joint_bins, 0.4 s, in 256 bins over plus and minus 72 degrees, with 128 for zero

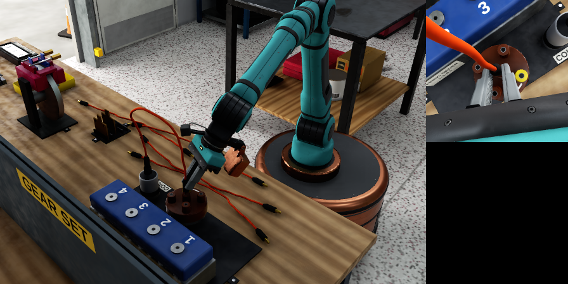R joints -37 15 89 -25 50 -133, 781 453 142, 55 1 -83, 3 -100 1, 15. Camera 1064 1336 929, -30 -76 -58, -93 38 -1

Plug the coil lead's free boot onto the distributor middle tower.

132 126 133 144 116 94 0
